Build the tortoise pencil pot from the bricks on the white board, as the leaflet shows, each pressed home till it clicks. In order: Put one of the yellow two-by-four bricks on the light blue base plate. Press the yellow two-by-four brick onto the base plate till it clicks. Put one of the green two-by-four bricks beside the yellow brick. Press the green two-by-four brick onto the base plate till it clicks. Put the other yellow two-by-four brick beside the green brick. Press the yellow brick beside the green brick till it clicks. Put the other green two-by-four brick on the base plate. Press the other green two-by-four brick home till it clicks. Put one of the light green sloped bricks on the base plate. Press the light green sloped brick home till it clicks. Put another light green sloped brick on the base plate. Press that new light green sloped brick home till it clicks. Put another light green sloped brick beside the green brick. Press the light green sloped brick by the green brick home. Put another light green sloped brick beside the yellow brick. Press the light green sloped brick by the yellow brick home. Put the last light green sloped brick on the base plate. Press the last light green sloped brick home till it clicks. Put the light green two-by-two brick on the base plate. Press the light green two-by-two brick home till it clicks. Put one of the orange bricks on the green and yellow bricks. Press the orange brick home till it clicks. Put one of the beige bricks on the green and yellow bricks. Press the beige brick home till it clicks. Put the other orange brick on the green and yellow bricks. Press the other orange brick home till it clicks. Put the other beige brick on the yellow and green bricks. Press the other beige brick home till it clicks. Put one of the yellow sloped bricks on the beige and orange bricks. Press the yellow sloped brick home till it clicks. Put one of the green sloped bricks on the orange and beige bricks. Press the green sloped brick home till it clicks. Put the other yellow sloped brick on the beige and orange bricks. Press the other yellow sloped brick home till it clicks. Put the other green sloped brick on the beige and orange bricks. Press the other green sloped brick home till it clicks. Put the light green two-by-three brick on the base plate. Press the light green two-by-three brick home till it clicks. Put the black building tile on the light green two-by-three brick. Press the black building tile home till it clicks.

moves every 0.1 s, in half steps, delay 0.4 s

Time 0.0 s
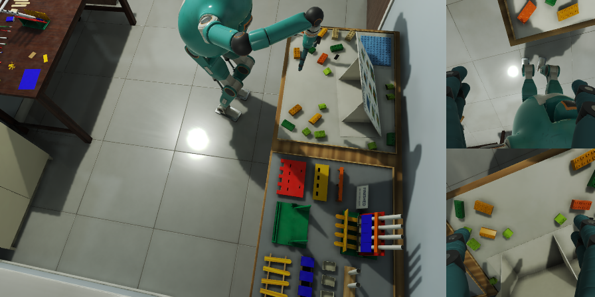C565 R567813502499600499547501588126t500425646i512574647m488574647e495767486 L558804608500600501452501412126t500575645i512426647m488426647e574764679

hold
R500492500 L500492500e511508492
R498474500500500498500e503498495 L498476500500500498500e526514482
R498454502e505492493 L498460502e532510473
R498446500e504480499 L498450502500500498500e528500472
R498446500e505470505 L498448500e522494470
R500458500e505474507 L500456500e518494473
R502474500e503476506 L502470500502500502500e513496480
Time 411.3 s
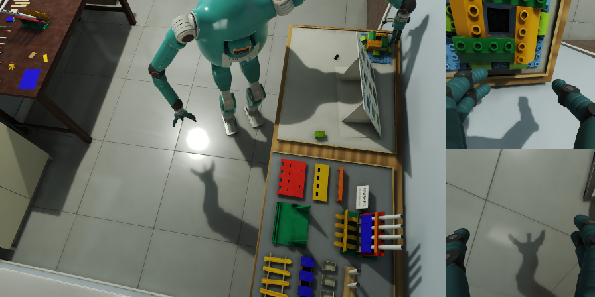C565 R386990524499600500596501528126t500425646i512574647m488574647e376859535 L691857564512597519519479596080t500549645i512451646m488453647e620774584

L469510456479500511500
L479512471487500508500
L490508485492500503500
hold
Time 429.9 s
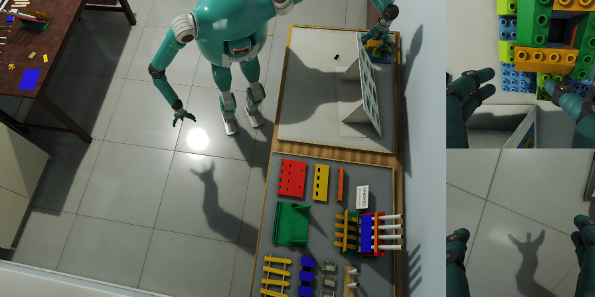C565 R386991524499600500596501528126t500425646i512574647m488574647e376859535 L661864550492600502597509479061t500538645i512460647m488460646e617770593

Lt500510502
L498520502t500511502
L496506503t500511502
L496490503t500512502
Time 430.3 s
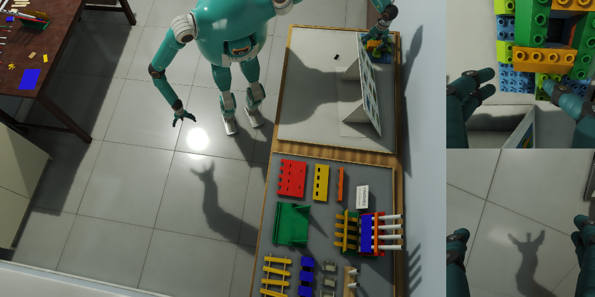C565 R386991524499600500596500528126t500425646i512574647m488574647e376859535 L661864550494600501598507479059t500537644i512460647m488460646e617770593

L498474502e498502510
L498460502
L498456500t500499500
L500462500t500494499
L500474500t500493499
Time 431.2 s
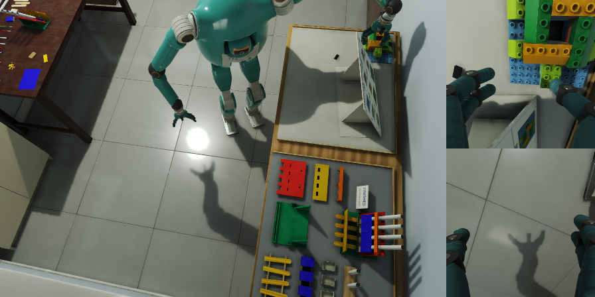C565 R386990524499600500596501528126t500425646i512574647m488574647e376859535 L660854550490599502597510479068t500545646i512460647m488460646e615769597

L500500500
hold
Lt500505501i500495501m500495501
Lt500516503i500484503m500484503
Lt500526502i500473501m500475502
Lt500528499i500472499m500475500
Lt500520497i500480497m500480497
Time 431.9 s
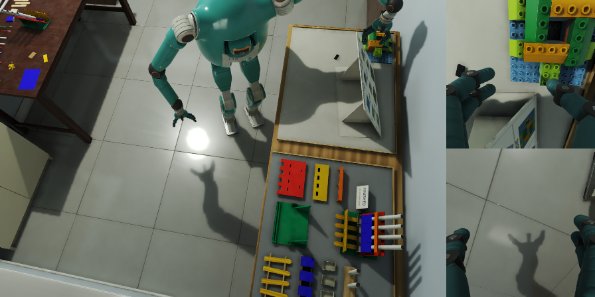C565 R386990524499600500596501528126t500425646i512574647m488574647e376859535 L660852550490599502597510479064t500542646i512460647m488460646e615768598

hold
Lt500503499
hold
L496502501500502500500t500496500i500504500m500504500
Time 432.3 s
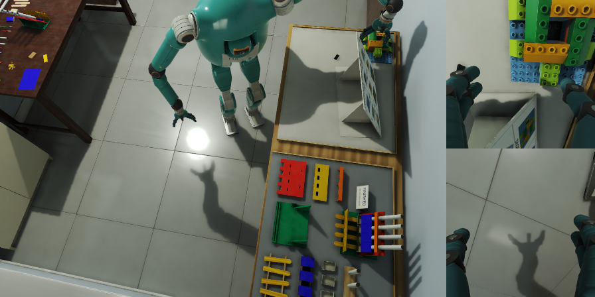C565 R386990524499600500596501528126t500425646i512574647m488574647e376859535 L660852550490599502597510479112t500566648i512436649m488437649e615768598

L478506503500516500500t500488500i500512500m500512500
L459512510500534498500i500512500m500512500
L441516523497556496500t500490499i500511499m500511499e476494546
L431516537497572496500t500493500i500511500m500511500e466494560
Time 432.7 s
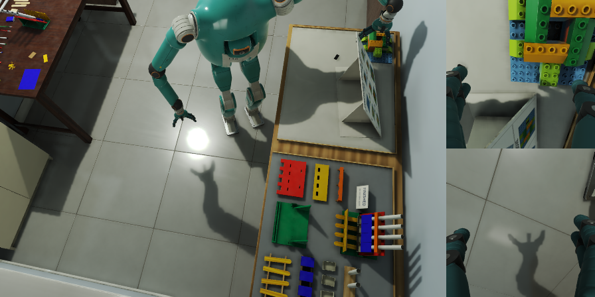C565 R386990524499600500596501528126t500425646i512574647m488574647e376859535 L660852550490599502597510479126t500575646i512426647m488427647e615768598

L429516537497582496500t500494500i500511500m500512500e464494556
L434516530497584496500t500494500i500512500m500512500e467492547
L439516511495584497500t500494499i500512498m500512497e475496534
L441518495496584499500t500493499i500512493m500512492e485500522
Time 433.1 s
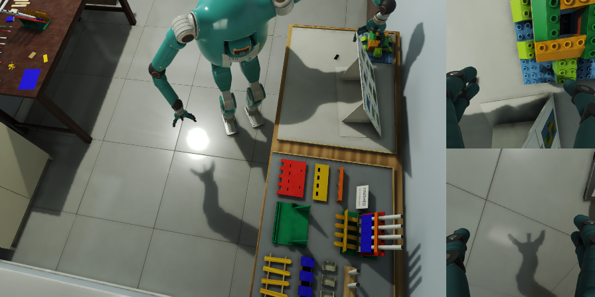C565 R386990524499600500596501528126t500425646i512574647m488574647e376859535 L652855553492600504589509456107t500563646i512439647m488440647e612767603

L440520477496584499500t500492500i500513488m500513487e497504507
L442520462496582499500t500491499i500512486m500512487e507504493
L441522458496576501500t500490495i500504493m500504493e514504484
L446524462496564503500t500490492i500503495m500503496e515506482
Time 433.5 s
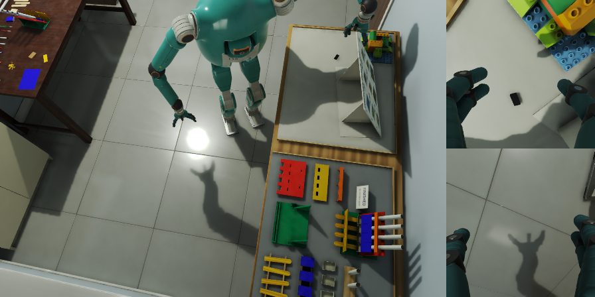C565 R386990524499600500596501528126t500425646i512574647m488574647e375859535 L638858558498600504548505412085t500555646i512453646m488453646e605766614

L456524474496548503500t500490489i500502498
L470522488498530500500t500488490i500501499m500501499
L485514496498514500500t500487497i500506497m500506497
L496506499500504500500t500501499i500501499m500501499
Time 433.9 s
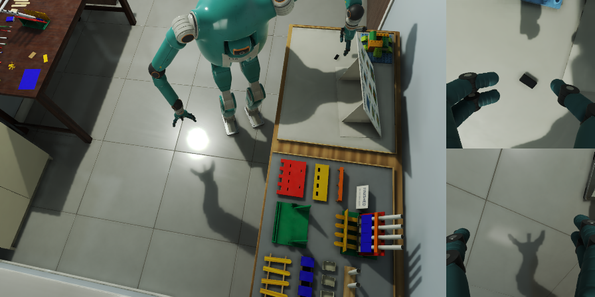C565 R386990524499600500596501528126t500425646i512574647m488574647e376859535 L625862552500600502489502401060t500545644i512468633m488469632e606767613

L500500500t500502497
Lt500502497i500499501m500499501
Lt500494498i500506499m500505499
Lt500501500i500499501m500499501
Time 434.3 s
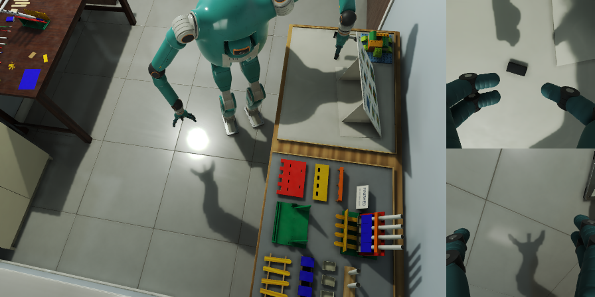C565 R386990524499600500596501528126t500425646i512574647m488574647e375859535 L618867548500600500464500407044t500531633i512470631m488470631e608767610

L500504500t500500499
L501520504i500496501
L501536508i500498500m500498500
L501548508
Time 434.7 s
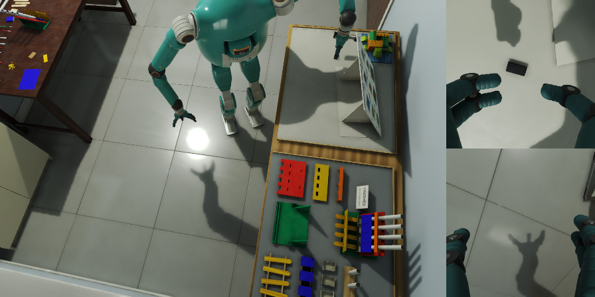C565 R386990524499600500596501528126t500425646i512574647m488574647e375859535 L618867548500600500464500407042t500531631i512471630m488472630e608767610

L501552506500502500500
L501544504
L500530502
L500514500
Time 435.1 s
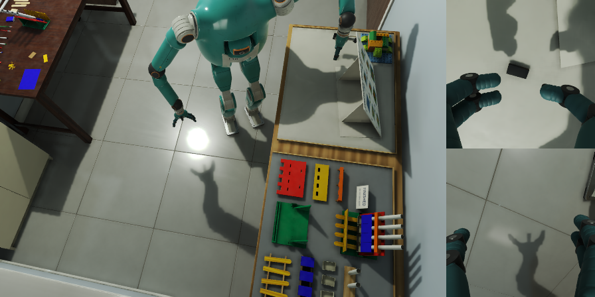C565 R386990524499600500596501528126t500425646i512574647m488574647e375859535 L618871549500600500464500407043t500531630i512470631m488470631e609767608

L500506500
Lt500501500
L500506500m500500501
Lt500495500i500504501m500504501
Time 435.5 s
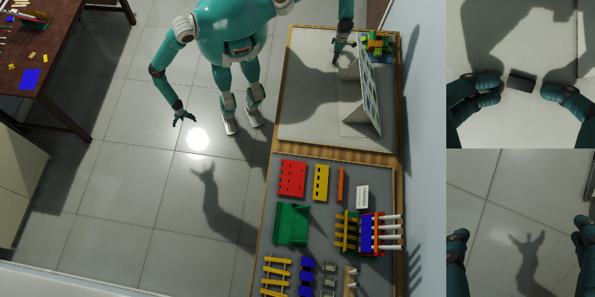C565 R386990524499600500596501528126t500425646i512574647m488574647e375859535 L618880550500600500463500407044t500531630i512470630m488470630e612768603

Lt500489500i500511501m500511501
hold
Lt500499499i500501500m500501500
Lt500497498i500502499m500502499
Lt500495497i500503498m500502498
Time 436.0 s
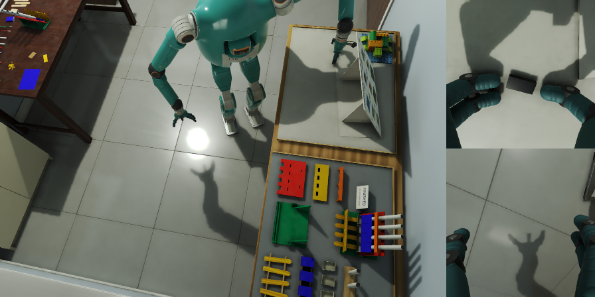C565 R386991524499600500596501528126t500425646i512574647m488574647e375859535 L618880550500600501463500407042t500529629i512471630m488471630e612768603

Lt500494498m500504499
Lt500495499i500505500
L500498498t500495499i500506500m500503500
L500492500m500503500
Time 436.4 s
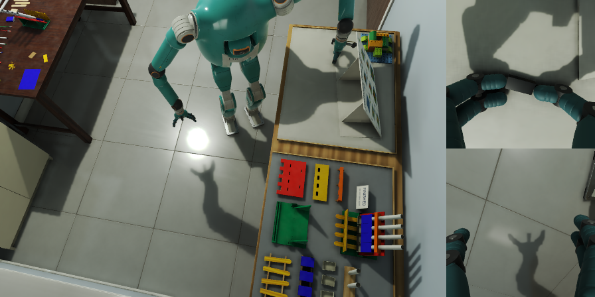C565 R386991524499600500596501528126t500425646i512574647m488574647e375859535 L618880550500600500463500407028t500523628i512477629m488477629e613768602

L500486500t500495498i500508498
L498480500t500494498m500503500e491502520
L498478500i500509497
L500484500t500494498
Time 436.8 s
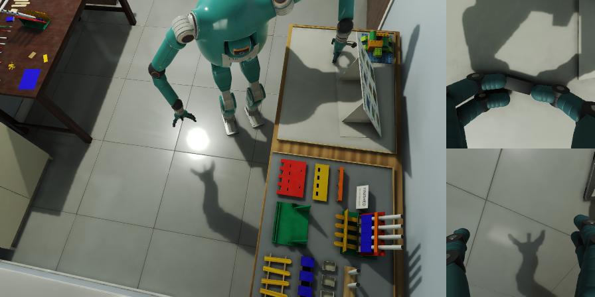C565 R386990524499600500596501528126t500425646i512574647m488574647e375859535 L618880550500600500463500407024t500520628i512477630m488481628e613768602

Li500510496m500501500
Lt500494497m500501500
Lt500493497i500511496
L502496502500498500500
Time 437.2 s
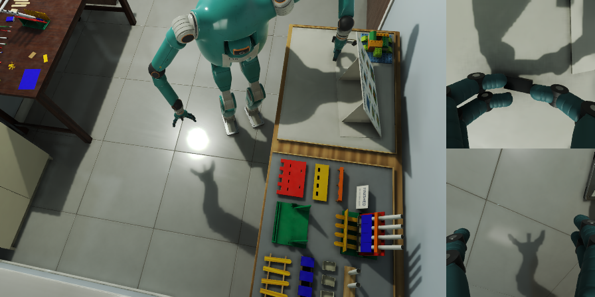C565 R386990524499600500596501528126t500425646i512574647m488574647e375859535 L618876550500600500463500407022t500519629i512477631m488484628e611768606

L511478506500484500500
L522458513500470500500
L535448519500456500500t500495498i500510496
L545450520500444500500i500509496e477498534
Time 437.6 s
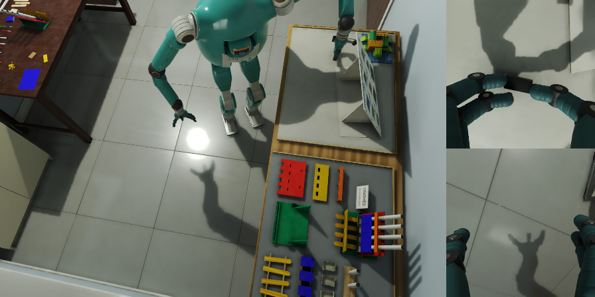C565 R386990524499600500596501528126t500425646i512574647m488574647e375859535 L618875550500600500463500407021t500519629i512477631m488485628e610768606

L551460517500440502500t500496498m500499501
L552468512500440502500
L552474508500440500500t500497499i500508497
L553478504500440500500m500499501e503502495
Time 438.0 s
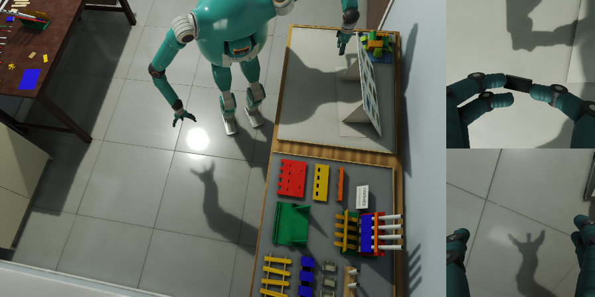C565 R386990524499600500596501528126t500425646i512574647m488574647e375859535 L624866553500600500488500401021t500519629i512477631m488485628e607766612

L553484500500440500500e510504488
L552488496500440500500i500507497m500499500e513502482
L553492492500440500500t500497498m500499500e517502477
L553494490500440500500i500506497e520504473
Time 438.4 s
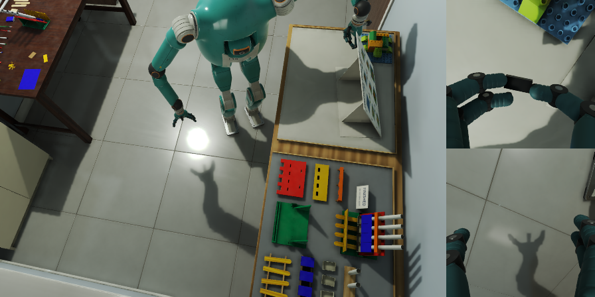C565 R386990524499600500596501528126t500425646i512574647m488574647e375859535 L635860555499600500533500406021t500519630i512477631m488484629e605766614

L555496488500442498500m500499500e522504468
L554500484502442498500i500507497e523506462
L556504480500440500500t500496498i500508497m500501500
L559508477500440500500t500495497i500508496
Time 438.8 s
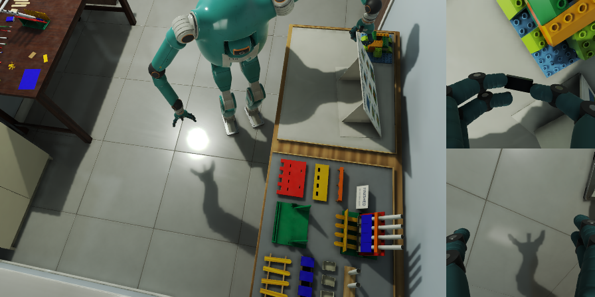C565 R386990524499600500596501528126t500425646i512574647m488574647e375859535 L647857554499600500571500429022t500519630i512477631m488483629e607767611

L561516475500442500500i500509496m500502499
L560524471500444500500
L549526475500456500500t500495498
L534526483500472500500
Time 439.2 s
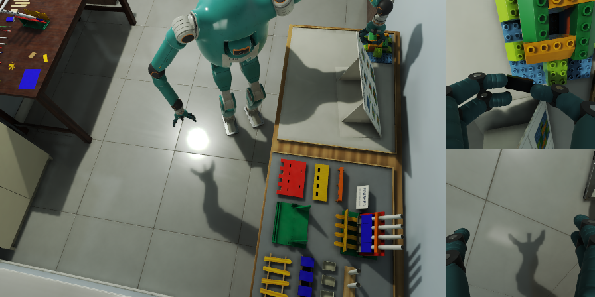C565 R386990524499600500596501528126t500425646i512574647m488574647e375859535 L659857550500600500594500467022t500520630i512478631m488483629e612768603

L517514491500486498500
L506504499i500508497m500500501
Lm500499501
Lt500496498i500507497
